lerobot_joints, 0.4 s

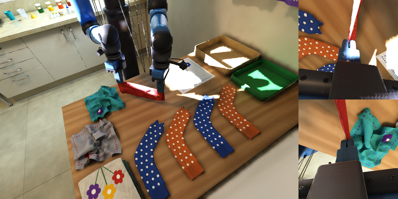R joints -9 -1 112 -5 -107 -37, 435 -182 127, 8 -8 -99, 69 -71 11, 2. L joints -25 32 64 2 -91 -111, 591 -30 126, 7 -8 -99, -69 71 -10, 2. Torso joints 770. Base. Camera 992 -231 601, -60 21 -77, 42 90 -8
{"right_j1.pos": -8.7, "right_j2.pos": -0.9, "right_j3.pos": 111.7, "right_j4.pos": -5.4, "right_j5.pos": -107.0, "right_j6.pos": -37.3, "right_grip.pos": 2, "left_j1.pos": -24.7, "left_j2.pos": 32.4, "left_j3.pos": 64.2, "left_j4.pos": 2.3, "left_j5.pos": -91.1, "left_j6.pos": -110.8, "left_grip.pos": 2, "t1.pos": 770.0, "forward.pos": 0.0, "left.pos": 0.0, "turn_left.pos": 0.0}

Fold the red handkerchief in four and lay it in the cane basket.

{"right_j1.pos": -10.5, "right_j2.pos": -1.4, "right_j3.pos": 111.8, "right_j4.pos": -7.2, "right_j5.pos": -106.9, "right_j6.pos": -27.7, "right_grip.pos": 0, "left_j1.pos": -25.4, "left_j2.pos": 35.8, "left_j3.pos": 58.1, "left_j4.pos": 3.5, "left_j5.pos": -86.8, "left_j6.pos": -118.7, "left_grip.pos": 0, "t1.pos": 770.0, "forward.pos": 0.0, "left.pos": 0.0, "turn_left.pos": 0.0}
